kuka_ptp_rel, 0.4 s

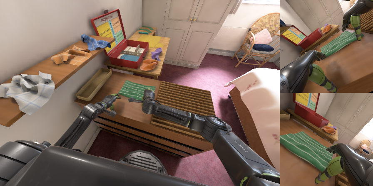R joints 52 11 -84 92 -2 -74 92, 519 69 751, 32 17 -93, 95 -3 32, 96, tips 19 -9 124, 21 104 125, 4 106 125, -13 109 120, -30 108 100. L joints -14 32 -3 125 19 -53 19, 420 258 743, 27 -9 -96, -96 7 -28, 96, tips 15 12 123, 21 -106 124, 4 -107 125, -13 -107 121, -28 -104 102. Torso joints 349. Base. Head 12 50. Camera 96 18 1314, 63 13 -77, 21 -98 0

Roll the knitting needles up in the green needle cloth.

R: PTP_REL {A1 0.58, A2 -1.22, A3 1.23, A4 -1.76, A5 2.85, A6 -0.51, A7 -1.12}
R: SET_thumb({thumb_x -1.4, thumb_y 3.4, thumb_z 1.2})
R: SET_index({index_x -0.1, index_y -2.4, index_z 1.8})
R: SET_middle({middle_x 0.1, middle_y -3.5, middle_z 0.3})
R: SET_ring({ring_x -0.1, ring_y -3.3, ring_z -0.1})
R: SET_little({little_x 0.4, little_y -4.2, little_z 2.0})
L: PTP_REL {A1 6.44, A2 -0.23, A3 -2.52, A4 -3.39, A5 1.69, A6 -3.92, A7 0.07}
L: SET_thumb({thumb_x 0.5, thumb_y -3.0, thumb_z 1.8})
L: SET_index({index_x 0.1, index_y 2.7, index_z 1.0})
L: SET_middle({middle_x 0.1, middle_y 2.5, middle_z 0.7})
L: SET_ring({ring_x 0.0, ring_y 3.5, ring_z 0.0})
L: SET_little({little_x 0.1, little_y 1.7, little_z 1.2})
